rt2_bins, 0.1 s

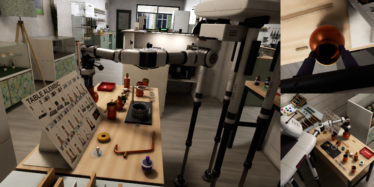R 875 -217 138, 0 0 -100, 38 93 0, 58. Base. Camera 922 867 511, -31 -88 -35, -95 31 6

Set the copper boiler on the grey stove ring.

0 120 133 142 128 128 128 141 128 128 128
